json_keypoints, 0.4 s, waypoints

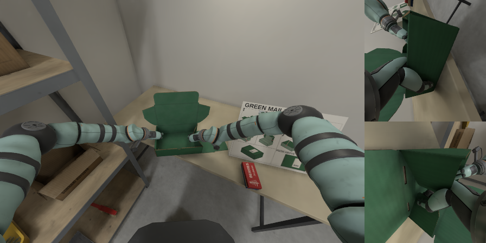R 591 -99 28, 77 -8 -63, -10 96 -25, 0, tips 18 35 103, 17 45 106, 3 39 104. L 590 116 29, 57 0 -82, -2 100 -1, 4, tips 11 -29 104, 17 -45 104, 1 -45 106. Base. Head -3 39. Camera 134 -4 611, 70 -4 -71, -5 -100 1
{"right": {"points": [498.5, -88.9, 103.6, 592.1, -108.2, 30.3, 590.1, -88.9, 25.4], "thumb": [17.7, 35.0, 102.9], "index": [17.5, 45.2, 105.6], "middle": [3.3, 38.7, 104.1]}, "left": {"points": [521.8, 115.5, 127.5, 590.2, 127.4, 28.9, 590.7, 103.9, 29.3], "thumb": [11.4, -28.8, 103.9], "index": [16.8, -44.9, 104.0], "middle": [0.7, -44.9, 105.8]}, "base": [0.0, 0.0, 0.000], "head": [-0.049, 0.679]}

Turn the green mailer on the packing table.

{"right": {"points": [453.0, -72.5, 100.1, 540.0, -113.6, 27.7, 542.7, -94.4, 22.8], "thumb": [11.9, 57.1, 91.8], "index": [16.0, 26.1, 95.6], "middle": [3.9, 34.9, 101.9]}, "left": {"points": [529.1, 121.7, 126.9, 598.4, 114.2, 28.7, 593.9, 94.5, 29.2], "thumb": [12.4, -52.8, 92.9], "index": [16.5, -31.2, 97.5], "middle": [4.7, -31.8, 97.8]}, "base": [-0.1, 0.0, 0.000]}
